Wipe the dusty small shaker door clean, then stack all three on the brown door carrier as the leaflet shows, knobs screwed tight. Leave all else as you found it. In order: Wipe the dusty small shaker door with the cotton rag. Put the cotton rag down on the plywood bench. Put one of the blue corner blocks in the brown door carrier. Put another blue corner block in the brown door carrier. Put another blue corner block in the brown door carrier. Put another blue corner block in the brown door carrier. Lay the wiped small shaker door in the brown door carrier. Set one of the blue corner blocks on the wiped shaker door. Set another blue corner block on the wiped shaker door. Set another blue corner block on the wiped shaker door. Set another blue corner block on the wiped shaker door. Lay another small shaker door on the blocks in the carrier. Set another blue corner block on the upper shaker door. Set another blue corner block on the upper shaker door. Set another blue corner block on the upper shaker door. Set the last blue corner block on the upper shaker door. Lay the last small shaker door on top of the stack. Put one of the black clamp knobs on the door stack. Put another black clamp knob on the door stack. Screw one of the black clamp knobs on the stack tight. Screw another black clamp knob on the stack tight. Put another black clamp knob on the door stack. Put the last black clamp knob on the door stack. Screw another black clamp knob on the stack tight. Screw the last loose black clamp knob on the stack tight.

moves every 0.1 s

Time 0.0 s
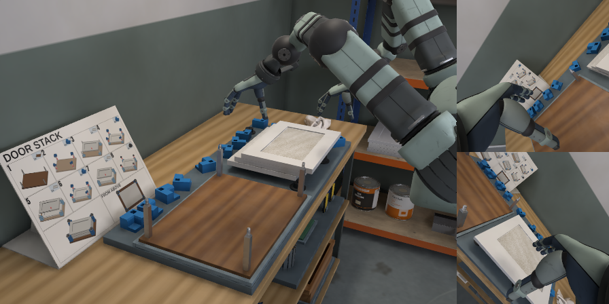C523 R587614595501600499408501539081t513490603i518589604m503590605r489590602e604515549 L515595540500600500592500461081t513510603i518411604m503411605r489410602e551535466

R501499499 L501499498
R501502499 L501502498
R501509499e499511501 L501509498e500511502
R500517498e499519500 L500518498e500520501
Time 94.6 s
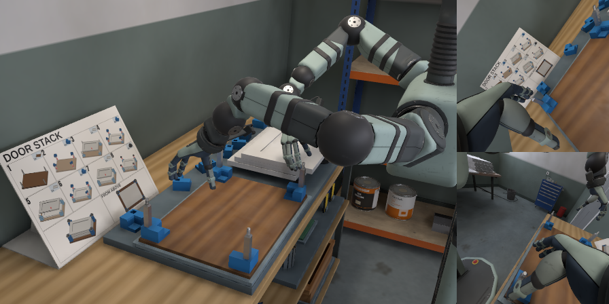C523 R559634553544588480456501410081t512490603i518589604m504589605r490583603e597552618 L485620491500600500585500447081t513510603i518411604m503411605r489410602e553566430

hold
R502499507501504500500 L504499505499497499500
R505499517503511500500r500501500 L509501514498493497500
R508499527506519500500 L515502524497488495500
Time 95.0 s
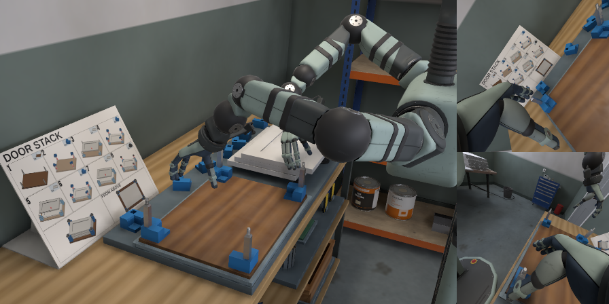C523 R559634556542588479450503414081t512490603i517589604m504590605r489590602e600551621 L486620493503600499587497451081t513510603i518411604m503411605r489410602e551564432

R509499535508525500500 L519502532496484494500
R510498539509528499500 L521503535496481492500
R510498539508528497500 L522504536497480491500
R509499538508528495500 L522505537498479490500
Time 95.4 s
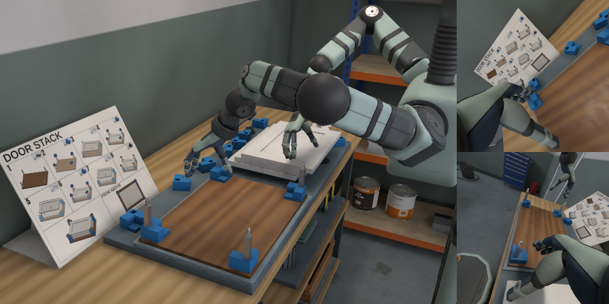C523 R562633572535590474420514441081t512490603i517589604m504590605r489590602e614545628 L494622508515599497596485476081t513510603i518411604m503411605r489410602e544554448

R509499537508528495500 L522505536498479490500e491478554
R509499538507528494500 L522505536499480490500e497478555
R509498538506528493500 L522504536500480491500e499484552
R509498537505528493500 L522504535500480491500e501490548
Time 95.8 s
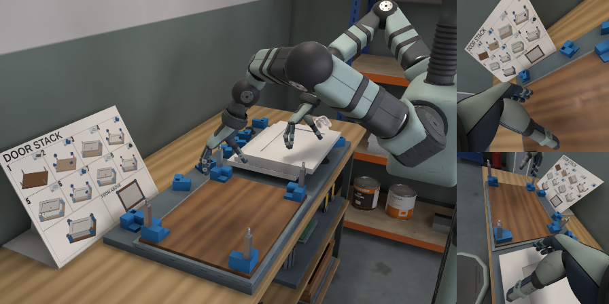C523 R564633588531590470406526480081t512490603i517589604m504590605r489590602e625541631 L503624524530595502595470505081t513510603i518411604m503411605r489410602e541545470

R508499537505529492500 L521505535501479490500e501496545
R509500537504528491500 L521505535502479490500
R508499536503528491500 L521504534503480491500e501503535
R508498536501528491500e508500503 L522505533503480491500e502503531
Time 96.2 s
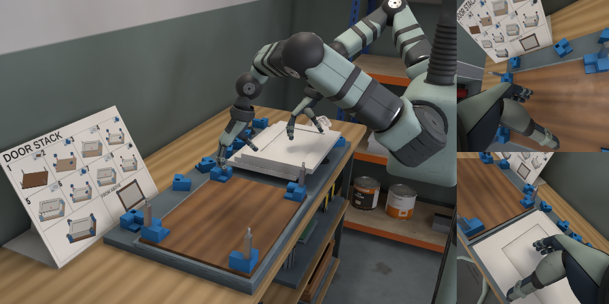C523 R567633604528588463410538522081t512490603i517589604m504590605r489590602e631539631 L512626541540590516584457532081t513510603i518411604m503411605r489410602e541545488

R509498536500528491500 L522505534504480491500
R510499536499528491500 L522505534505480492500
R509499535499528492500 L522505534506480492500
R508499535498528492500 L522505533506480492500
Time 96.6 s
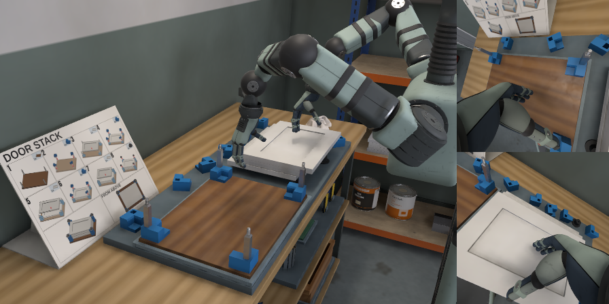C523 R570633620521585451433549556081t512490603i517589604m504590605r489590602e635539633 L521628557544583535565444551081t513510603i518411604m503411605r489410602e541548498

R508499535496528492500 L523505533507480493500
R509500535495528492500 L523505534508479493500
R510500535495528493500 L523505533508479494500
R510499534494528494500 L523505532508480495500
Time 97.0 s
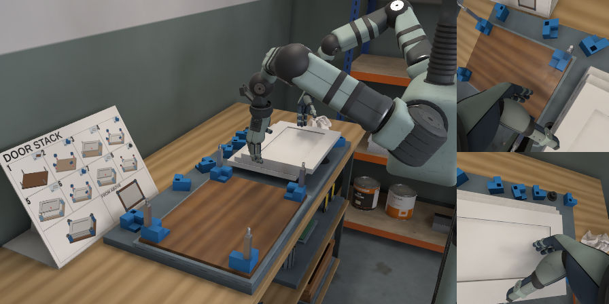C523 R572633635508579439468560574081t512490603i517589604m504590605r489590602e636541635 L530630573538574556541433561081t513510603i518411604m503411605r489410602e539554503

R510499534493528495500 L523505531508481495500
R510499533493528495500 L519504526507484496500
R510499533492529496500 L514503520506488497500
R509499532492528497500 L509501511504493499500
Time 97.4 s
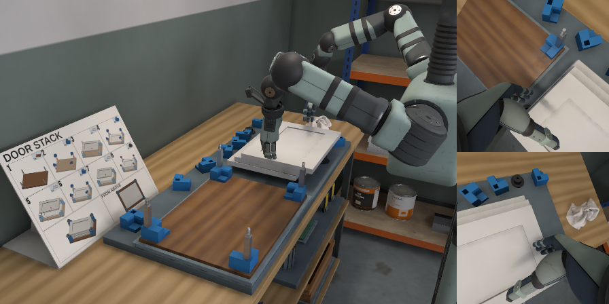C523 R575633650486572432505569572081t512490603i517589604m504590605r489590602e637545638 L537632586526566571523424561081t513510603i518411604m503411605r489410602e538560507

R510499532492527498500 L504500503502497500500
R509499528493524499500
R507499521494519500500
R504499512496512500500
